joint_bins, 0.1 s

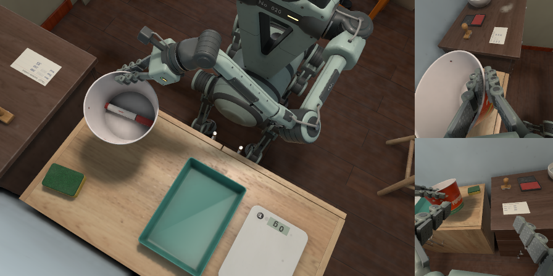R joints 12 75 59 122 94 -98 -139, 410 -431 294, 88 14 -45, -4 -93 -37, 116. L joints 88 1 -48 84 -108 80 12, 571 -223 226, 31 -73 -62, -91 -41 3, 5. Torso joints 199. Camera 877 129 959, -34 -13 -93, -50 87 6

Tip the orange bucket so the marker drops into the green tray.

128 127 128 128 128 128 128 255 125 133 137 129 134 134 133 0 129
